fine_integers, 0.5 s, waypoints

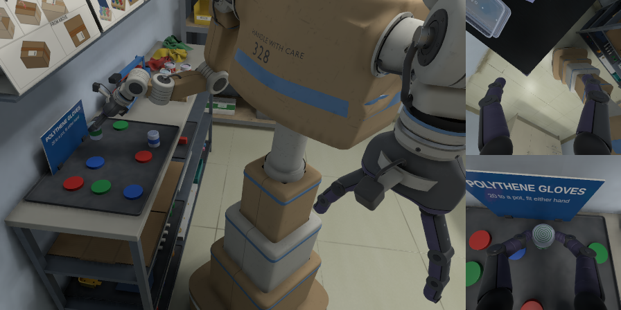R 395 -506 113, 51 -48 -71, -69 -72 -1, 34, tips 0 -26 146, 0 25 146. L 348 398 418, 0 0 -100, 0 -100 0, 126, tips 0 75 146, 0 -74 147. Base. Camera 638 462 722, -53 -58 -62, -77 63 6
39453,-50604,11308,24840,-9998,10208,3425,0,-2564,14583,0,2521,14638,34841,39798,41837,31401,-3,-38,12610,0,7453,14603,0,-7405,14655,0,0,0

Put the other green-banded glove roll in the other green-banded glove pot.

23103,-61235,12934,21723,-13963,8903,1934,0,-1467,14275,0,869,14137,34826,39779,41845,31408,-4,-18,12610,0,7453,14603,0,-7405,14655,8,13,4
